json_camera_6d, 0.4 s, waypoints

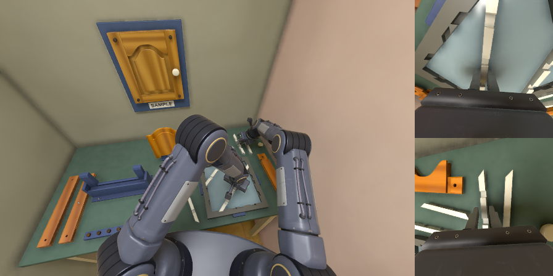R 207 30 977, -32 39 86, 94 -3 35, 23. L 145 247 781, 12 53 84, -82 -42 39, 13. Base. Camera 769, 0 -68 -74
{"right": {"position": [0.207, 0.030, 0.977], "rotation": [-0.161, -0.919, 0.361, 0.935, -0.025, 0.353], "gripper": 0.023}, "left": {"position": [0.145, 0.247, 0.781], "rotation": [-0.557, 0.735, -0.388, -0.822, -0.418, 0.388], "gripper": 0.013}, "base": [0.000, 0.000, 0.000]}

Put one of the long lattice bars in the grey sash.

{"right": {"position": [0.204, 0.034, 0.987], "rotation": [-0.160, -0.919, 0.359, 0.935, -0.025, 0.353], "gripper": 0.023}, "left": {"position": [0.143, 0.248, 0.783], "rotation": [-0.550, 0.737, -0.393, -0.825, -0.408, 0.391], "gripper": 0.000}, "base": [0.000, 0.000, 0.000]}
